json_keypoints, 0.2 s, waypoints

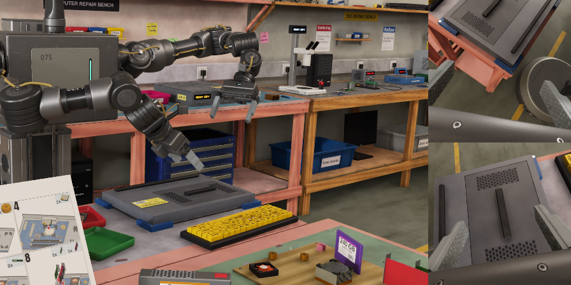R 548 155 923, -3 71 -70, 100 4 0, 86. L 394 425 1003, 30 -60 -74, -90 -44 0, 110. Camera 1819 -773 1327, -76 61 -22, 62 79 5
{"right": {"points": [550.6, 69.8, 1007.4, 494.8, 153.1, 922.9, 600.4, 157.2, 923.4]}, "left": {"points": [358.5, 497.2, 1091.8, 335.8, 396.5, 1002.6, 452.3, 454.2, 1002.6]}}

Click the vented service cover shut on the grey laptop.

{"right": {"points": [552.2, 61.5, 1014.9, 483.5, 143.7, 930.4, 613.3, 149.9, 930.8]}, "left": {"points": [358.4, 497.9, 1091.5, 335.7, 397.2, 1002.3, 452.2, 454.8, 1002.3]}}
